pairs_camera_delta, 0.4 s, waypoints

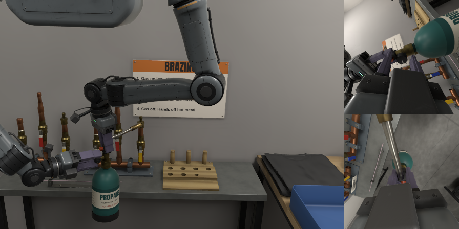R -226 113 1147, 7 92 38, 58 27 -77, 24. L -265 153 1133, 81 -12 58, -38 64 67, 50. Base. Camera 1472, 3 -95 -32

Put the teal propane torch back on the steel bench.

R: position x=+0 y=-3 z=-1 rotation rx=-0.1 ry=-0.1 rz=+0.3 grip=-24 | L: position x=-4 y=+0 z=-3 rotation rx=-0.1 ry=+0.0 rz=-0.1 | base forward=+0 left=+0 turn_left=+0.0
